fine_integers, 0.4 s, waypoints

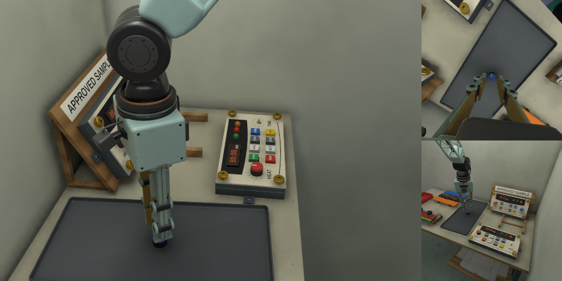R 865 139 60, 0 0 -100, -51 86 0, 36. Base. Camera 706 673 604, 10 -83 -56, -99 -12 0
86534,13908,6032,8349,-30284,-9,3622,0,0,0

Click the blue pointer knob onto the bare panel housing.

86465,13903,3476,8346,-30269,-3,3923,16,-4,-4
